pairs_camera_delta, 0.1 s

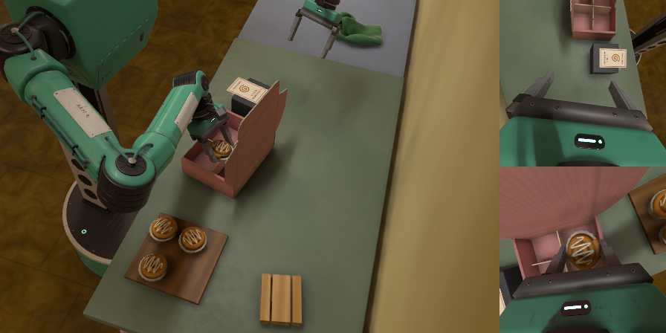R -79 -45 1277, 34 76 55, -58 63 -51, 63. L 172 -362 1373, -36 82 44, -77 -53 36, 110. Base. Camera 1113, 4 -61 -79

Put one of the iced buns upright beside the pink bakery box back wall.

R: position x=+37 y=-26 z=+31 rotation rx=+0.2 ry=-1.2 rz=-1.7 grip=-1 | L: position x=+0 y=+0 z=+0 | base forward=+0 left=+0 turn_left=+0.0
